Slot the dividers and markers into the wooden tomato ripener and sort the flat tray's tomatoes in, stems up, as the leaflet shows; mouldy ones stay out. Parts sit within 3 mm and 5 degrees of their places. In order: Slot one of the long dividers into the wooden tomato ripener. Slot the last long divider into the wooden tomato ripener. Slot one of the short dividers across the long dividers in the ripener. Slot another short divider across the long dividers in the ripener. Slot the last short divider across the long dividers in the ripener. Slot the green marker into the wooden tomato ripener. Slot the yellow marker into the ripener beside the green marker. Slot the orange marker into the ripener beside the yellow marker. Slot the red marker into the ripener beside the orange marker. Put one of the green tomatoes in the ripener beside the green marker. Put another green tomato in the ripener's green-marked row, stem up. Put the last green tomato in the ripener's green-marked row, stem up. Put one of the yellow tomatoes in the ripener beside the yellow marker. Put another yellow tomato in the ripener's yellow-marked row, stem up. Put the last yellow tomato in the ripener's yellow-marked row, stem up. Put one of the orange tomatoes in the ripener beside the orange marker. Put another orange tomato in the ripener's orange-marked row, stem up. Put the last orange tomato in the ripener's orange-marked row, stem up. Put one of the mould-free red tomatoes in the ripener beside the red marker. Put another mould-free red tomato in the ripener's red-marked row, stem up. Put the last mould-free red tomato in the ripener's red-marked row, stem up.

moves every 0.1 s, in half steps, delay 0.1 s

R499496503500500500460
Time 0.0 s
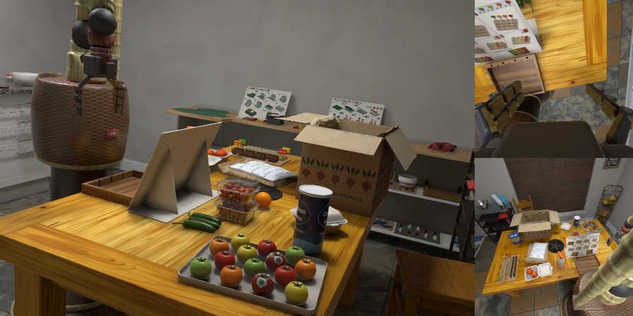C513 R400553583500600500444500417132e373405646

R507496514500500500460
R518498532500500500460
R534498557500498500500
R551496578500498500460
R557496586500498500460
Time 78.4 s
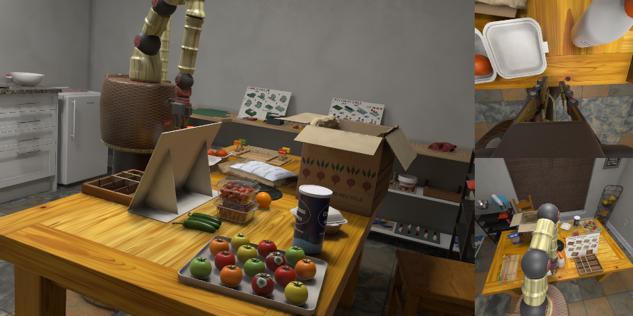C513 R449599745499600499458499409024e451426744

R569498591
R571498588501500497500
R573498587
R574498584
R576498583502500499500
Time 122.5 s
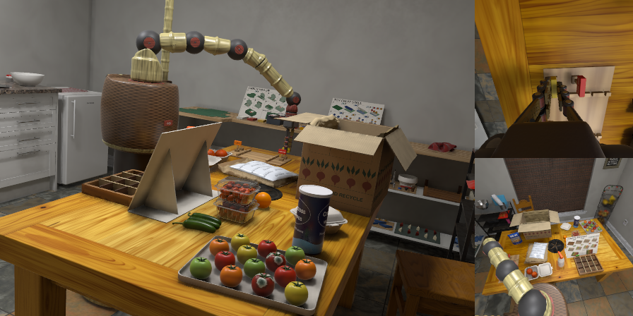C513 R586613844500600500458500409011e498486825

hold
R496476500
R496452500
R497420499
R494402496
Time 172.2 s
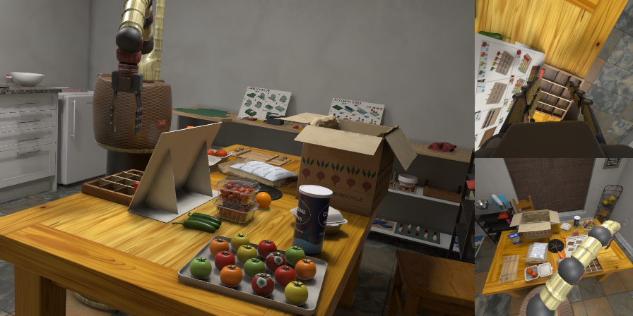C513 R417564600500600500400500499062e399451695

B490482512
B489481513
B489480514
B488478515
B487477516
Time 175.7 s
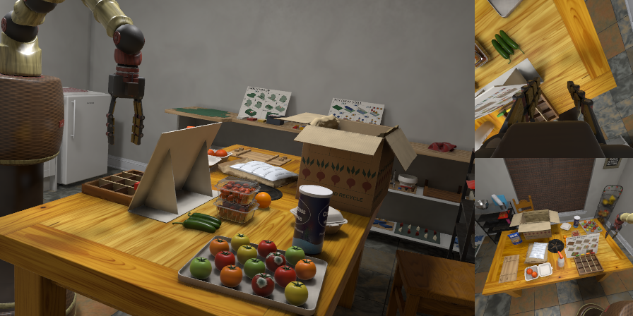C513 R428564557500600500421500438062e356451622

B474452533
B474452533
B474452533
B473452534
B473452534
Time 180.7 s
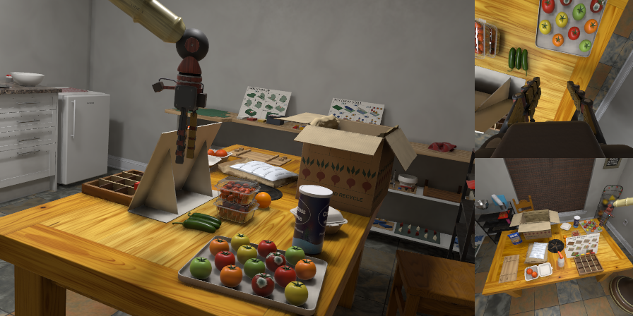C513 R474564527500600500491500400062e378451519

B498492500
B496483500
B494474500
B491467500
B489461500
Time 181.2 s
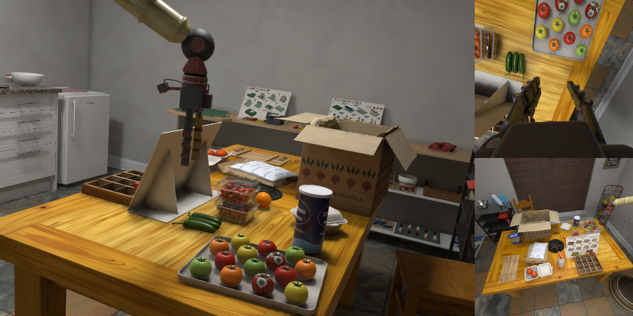C513 R481564518500600500491500400062e385452510

B489457500
B489456500
B489457500
B489460500
B491465500
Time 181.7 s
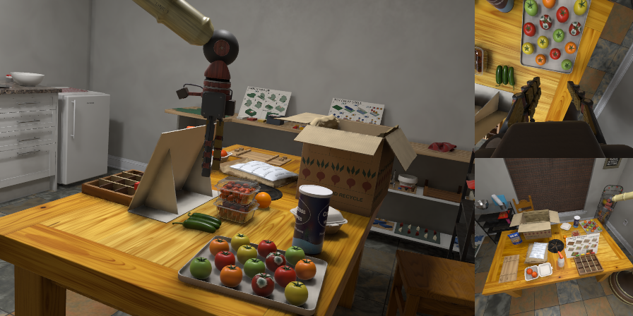C513 R495564500500600500491500400062e399451493

B493472500
B495480500
B497489500
hold
hold
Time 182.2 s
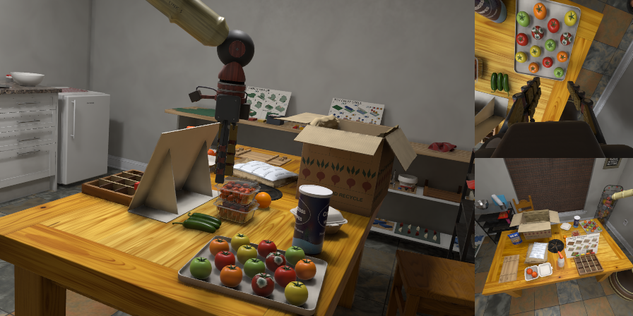C513 R501564493500600500491500400062e404450485

hold
hold
hold
hold
hold
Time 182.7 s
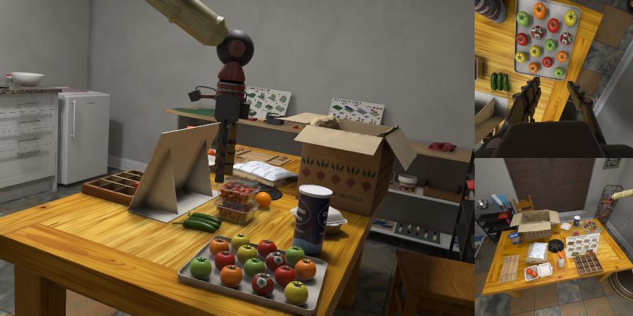C513 R501564493500600500491500400062e405451485

hold
R496496500
R496504500e507526501
R496516497e507538501
R495530498e507552501
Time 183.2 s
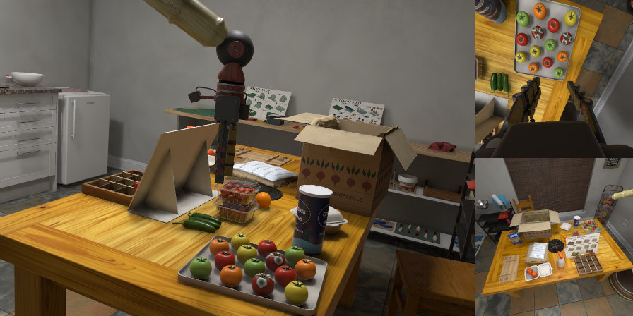C513 R501566493500600500491500400062e404453485

R497538499e507560501
R496548500e510566502
R496548500e510566502
R496548500e508566503
R497540499e508562503
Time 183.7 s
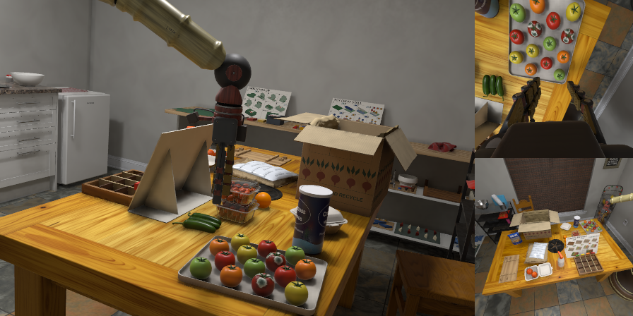C513 R501579493500600500491500400062e405465485

R497534499e507558501
R496534500e507556501
R496534500e507556501
R496536500e507558501
R497538499e507560501
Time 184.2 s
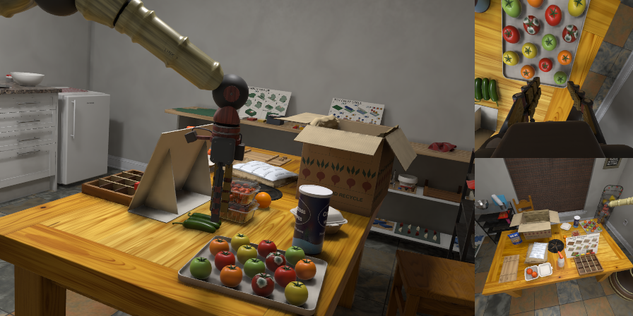C513 R501590493500600500491500400062e405476485

R497538499e507558501
R497532499e507554501
R496532500e505554502
R496536500e505558502
R496534500e505556502
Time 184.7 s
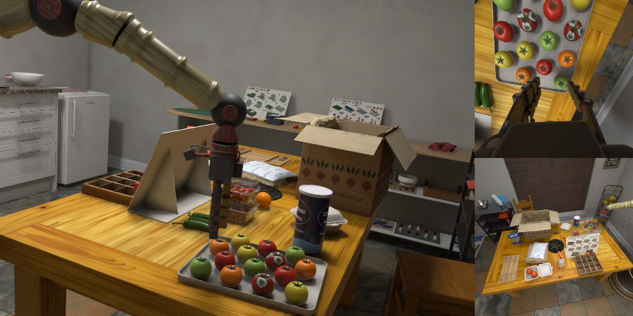C513 R501600493500600500491500400062e405487485

R497520499e505546502
R497506499
hold
hold
hold
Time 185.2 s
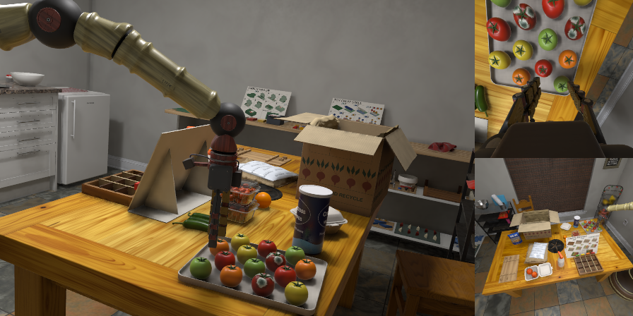C513 R501603493500600500491500400062e404491485

hold
R483512488
R471528476500498500500
R464544471500496500500
R470548475
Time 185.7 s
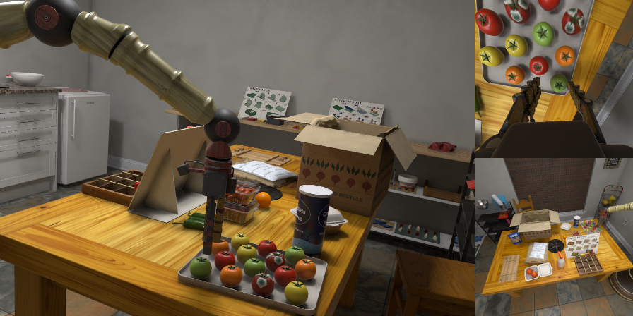C513 R497609489500600500493500400062e404490483

R480546485
R493534495
R497516499
hold
hold
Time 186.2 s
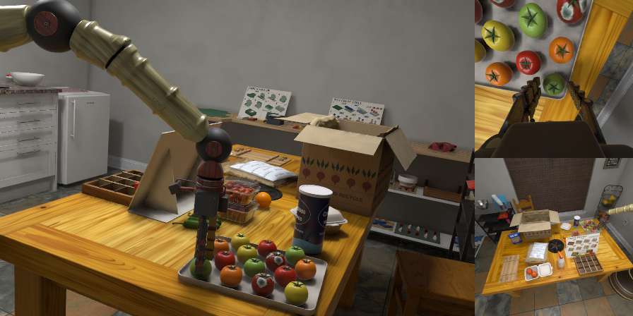C513 R495618487500600500493500400062e405493482

R496496500500500500481
hold
hold
hold
hold
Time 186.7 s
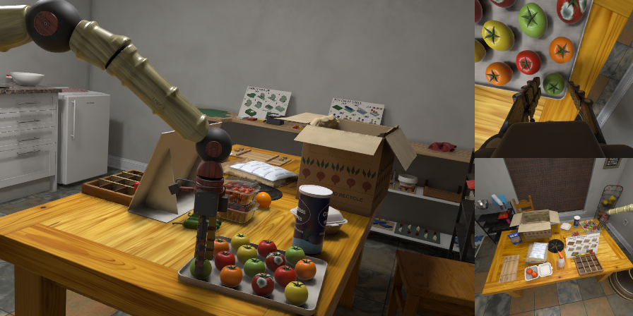C513 R494618487500600500493500400060e405493482

hold
hold
hold
hold
hold
hold
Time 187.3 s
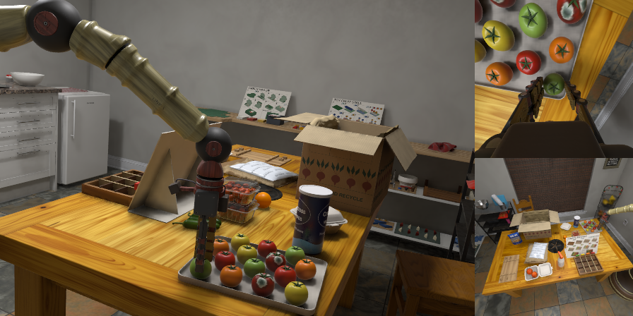C513 R494618487500600500493500400048e405493482

hold
R497496499
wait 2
R499478498
R497458499
R496430500
R491414504
R480408519
R464418535500502500500
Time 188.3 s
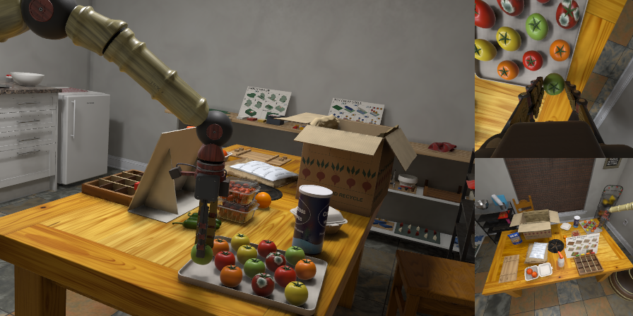C513 R494603488500600500493500400048e400481483

R446440553500504500500
R432458566499508503500
R424474572499508503500
R424478572500508500500
R422482573500508500500
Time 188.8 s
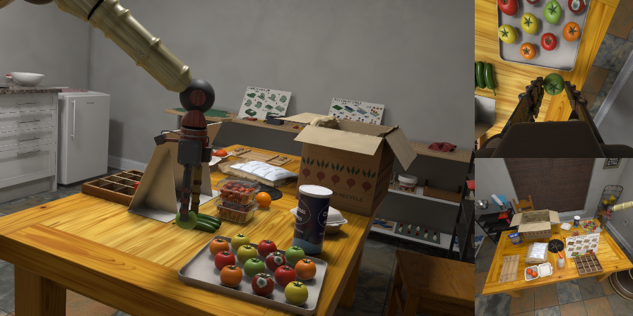C513 R478592504501600499488499401048e388465491

R422480573501508502500
R422480573501508502500
R424480572501508502500
R424482572501508502500
R428482571501508502500
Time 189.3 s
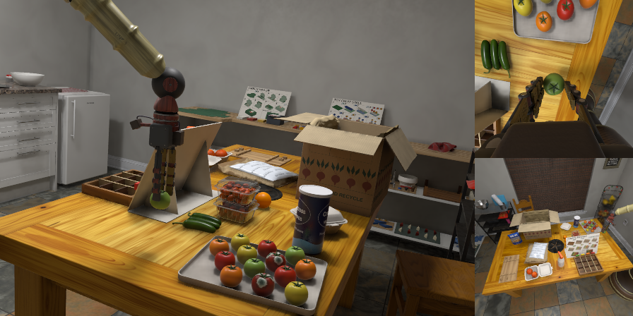C513 R458588524500600499480499402048e376455501

R437484562501506502500
R447486550501506502500
R461490534
R475490521502502499500
R486494509
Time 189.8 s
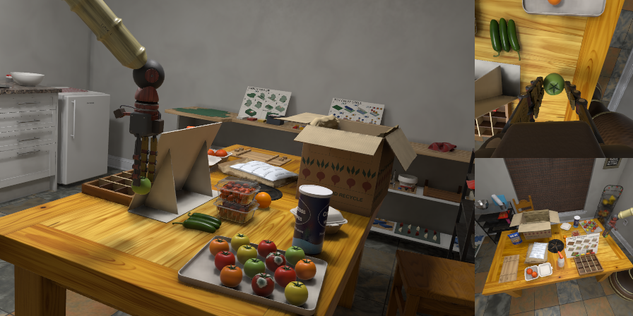C513 R445585538500600499475499403048e368450506

R495494503
hold
hold
B500503499
B501513498
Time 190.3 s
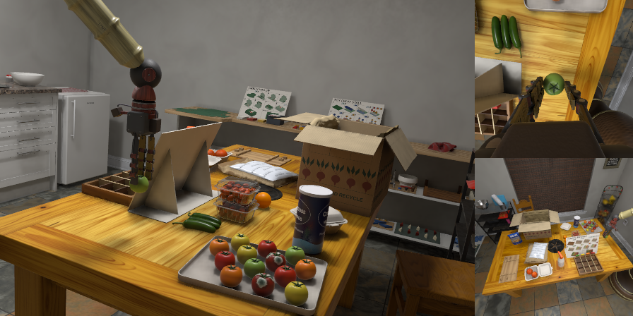C513 R444585538500600500475500403048e368450506

B502528496
B503542494
B504552492
B505558491
B505561490
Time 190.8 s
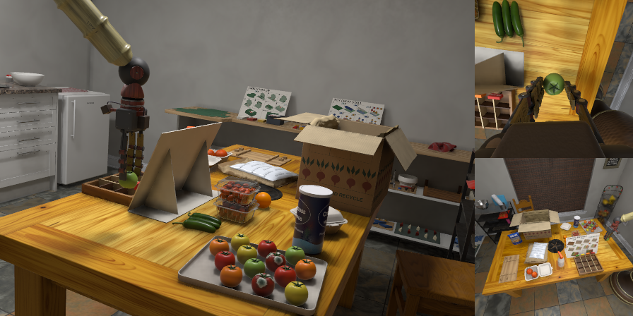C513 R430585549501600500473500404048e351450519

B505559491
B504553492
B503543493
B502531495
B501516498
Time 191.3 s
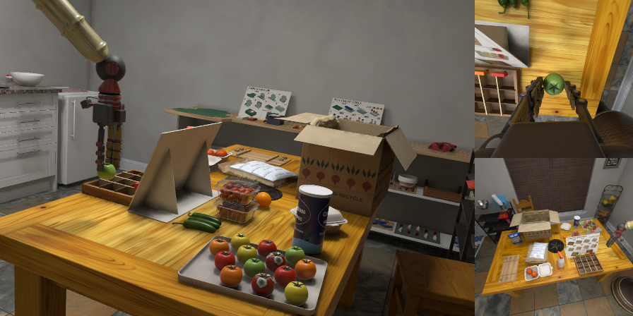C513 R412585563501600500470500405048e334450534

B502506500
B507504500
B514508500
B520513500
B526517500
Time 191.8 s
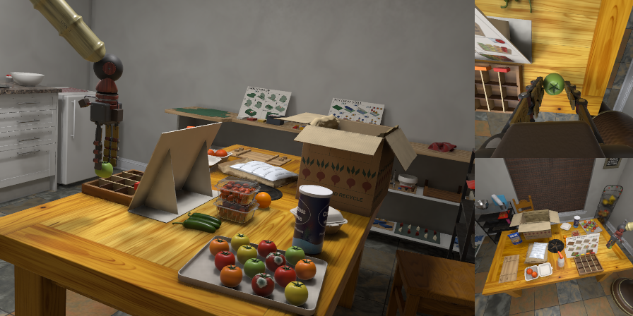C513 R412585567500600500470500405048e334451541

B531520500
B534522500
B537524500
B538525500
B539525500
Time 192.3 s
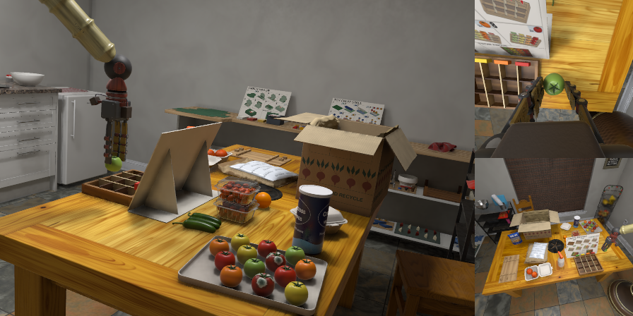C513 R414585589500600500470500405048e337450563

B538524500
B535523500
B531521500
B527518500
B522514500
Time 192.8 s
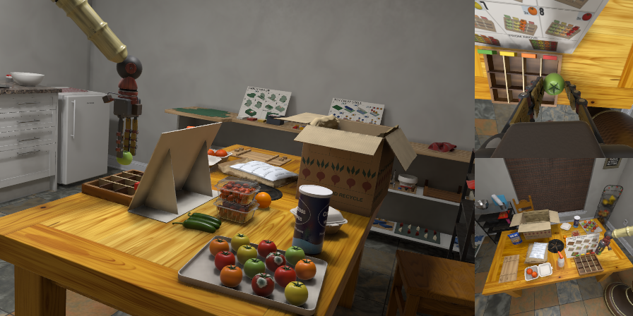C513 R416585611500600500470500405048e339450583

B515510500
B508506500
hold
hold
hold
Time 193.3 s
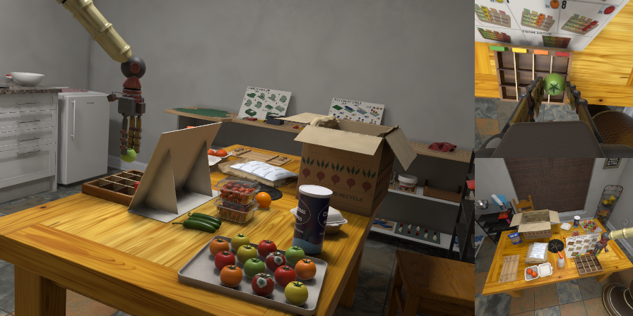C513 R417585617501600500470500405048e339450588

hold
hold
hold
hold
hold
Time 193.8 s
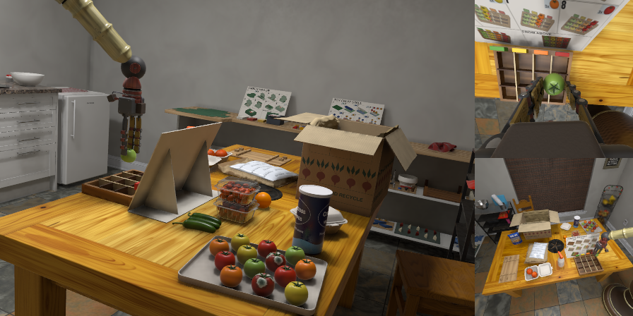C513 R417585617500600500470500405048e339450589

R506500517500502500500
R518506538500504500500
R536514565500506500500
R545520583500508500500
R552522593501510497500
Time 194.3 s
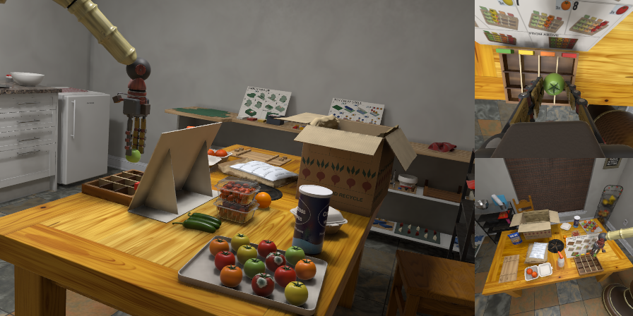C513 R423587627500600500467500406048e346458596

R553522595501510497500
R550524594502510499500
R546532586502508499500
R534544566503506496500
R522552541503504496500
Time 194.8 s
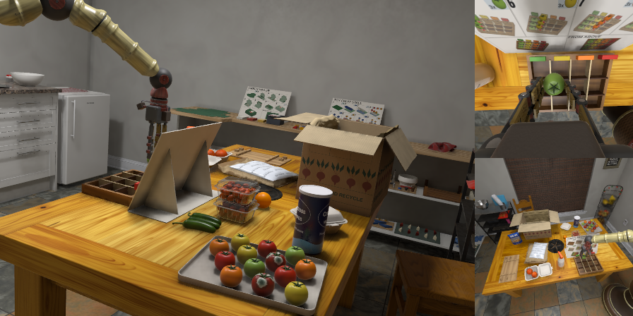C513 R437596651499600499459499409048e356477609

R509546518
R501530506
R496512500
hold
R497496499
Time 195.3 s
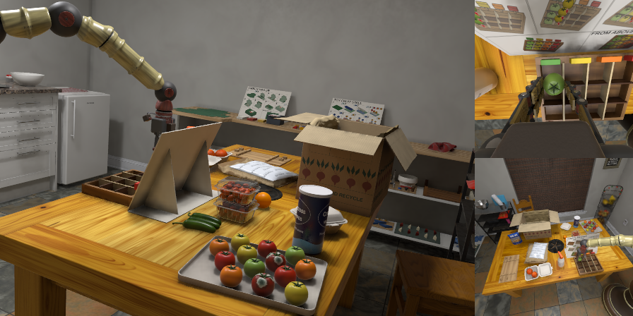C513 R439605655500600500458500409048e358483611

hold
R500498500
R509506500
R517518503498500501500
R514532502
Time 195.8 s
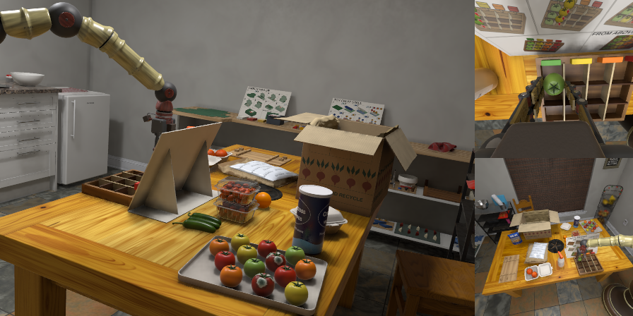C513 R441607655500600500458500409048e360487612

R505538502
R497530499
R495518498502500499510
R497504499502500499506
hold
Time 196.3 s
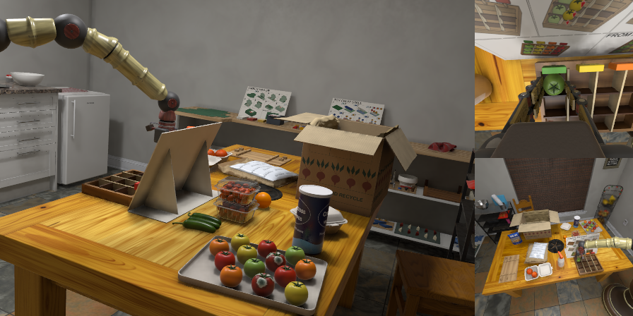C513 R442615656499600500458500409048e362492612

hold
hold
hold
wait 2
R496476497
R494454492
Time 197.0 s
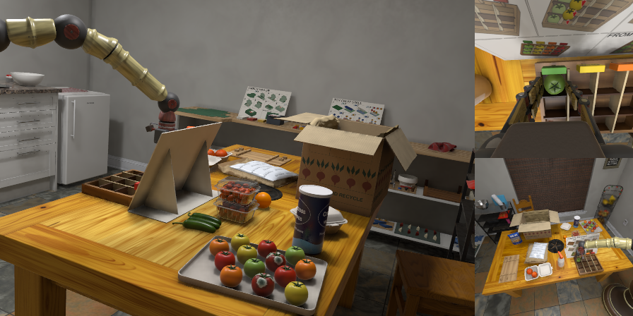C513 R442615656499600500458500409054e362492612

R487432477
R475424457500502500508
R462432432500506500500
R452450414498510501500
R447464405498512501500
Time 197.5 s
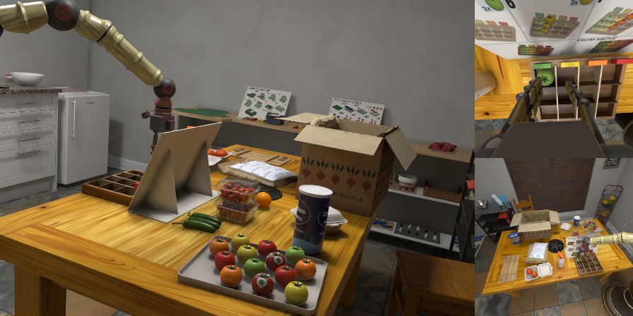C513 R437599644500600500455500411056e355472603

R450468406498512501500
R455474415498510501500
R461478430498508501500
R471484450
R481488469499504503500
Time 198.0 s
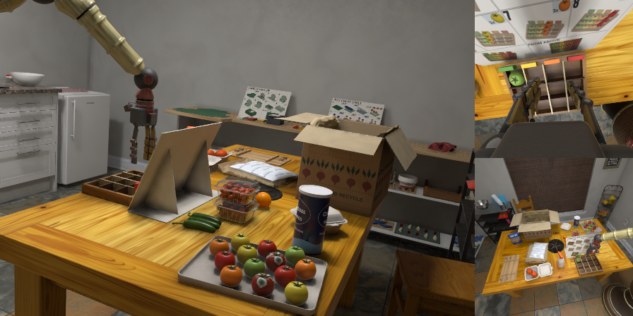C513 R425593623501600500447500415062e347459592

R489494486
hold
hold
hold
hold
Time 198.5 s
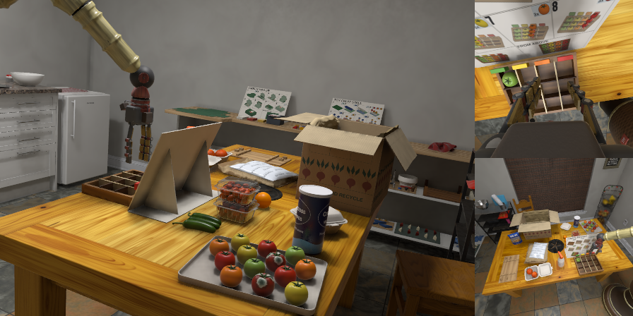C513 R424592620500600500446500416062e346458591

B494498500
B482493500
B470488500
B459484499
B450481499
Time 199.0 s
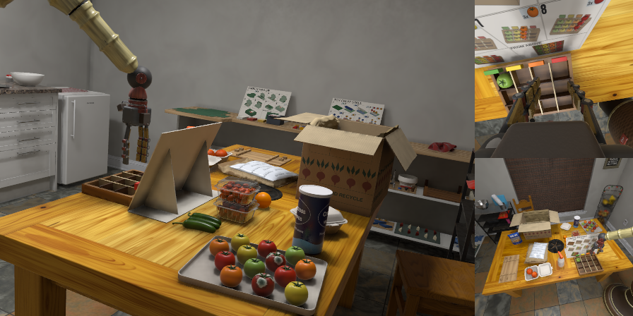C513 R421592611499600499446499416062e342457579

B443479499
B440478499
B440477499
B443478499
B449480499
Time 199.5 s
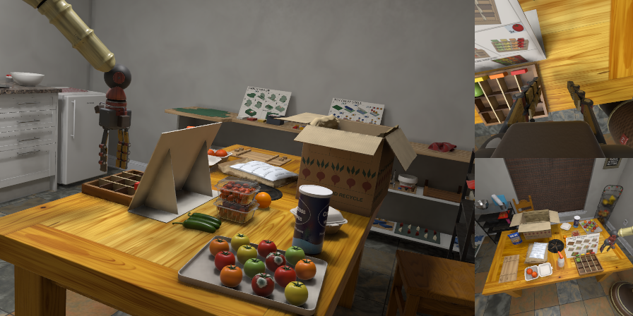C513 R410592580500600500446500416062e332458549

B457484500
B468488500
B480492500
B492496500
B500493500
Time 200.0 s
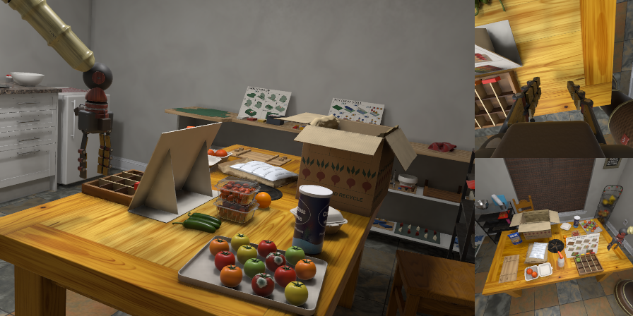C513 R404592562500600500446500416062e327458534

B504484499
B506473500
B508463500
B509453500
B510446499
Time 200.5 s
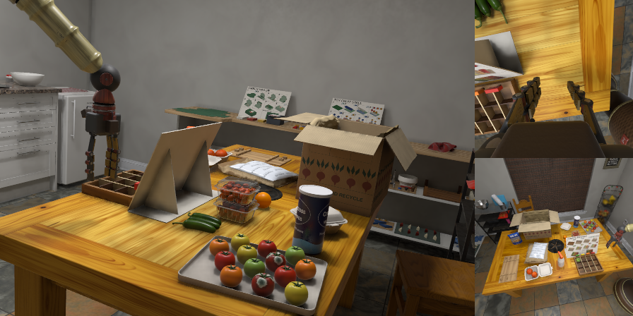C513 R416592556500600500446500416062e341458526

B512440499
B513436499
B513433499
B512432499
B512433500
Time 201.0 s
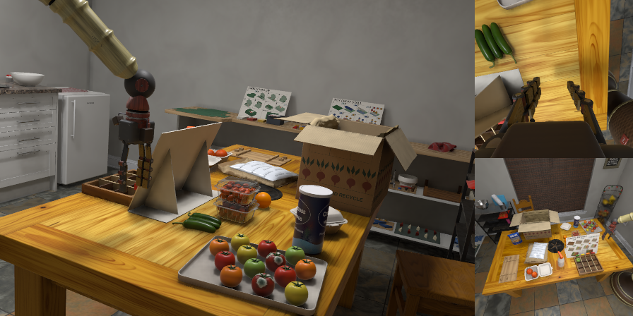C513 R446592539500600500446499416062e371458508

B512435500
B511440499
B510447499
B509454499
B507463500
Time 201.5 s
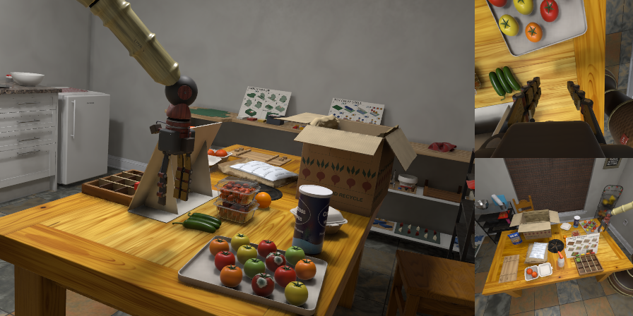C513 R473592522499600500445499416062e397458493

B505473500
B503484500
hold
hold
hold
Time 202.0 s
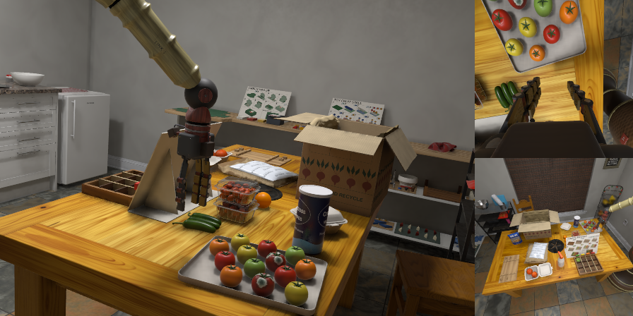C513 R482592517499600500445499416062e404457489

hold
hold
hold
hold
hold
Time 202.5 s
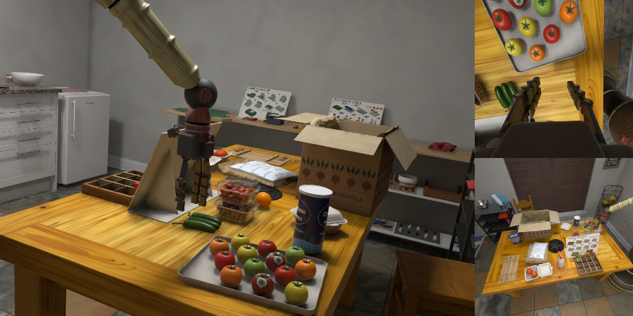C513 R482592517499600500445499416062e404458489

R510500493500502500500
R529504482500504500500
R550510471500506500500
R567512463500508500500
R579514457499510498500
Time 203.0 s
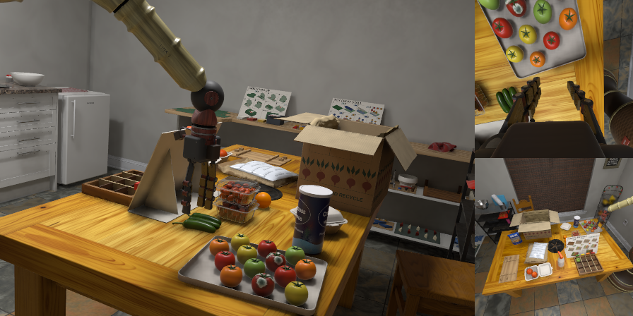C513 R490594513499600500443499418062e411464487

R582514454501510497500
R582516454501510497500
R584514453501510497500
R582516454499510498500
R578518455499510498500
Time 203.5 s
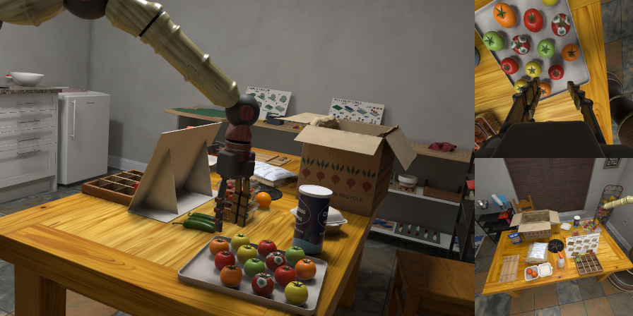C513 R513599500499600500435500424062e425480481

R563524465
R545528474500504496500
R524524486
R508518494
R499508498499500498500
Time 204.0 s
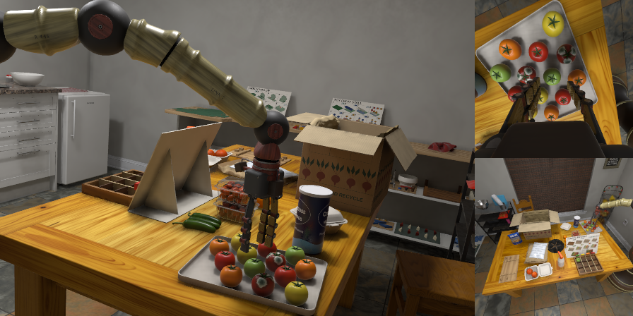C513 R526606493500600500432500427062e431493478

hold
hold
R500518500500506500500
R501540502500510500500
R499548503500508500500
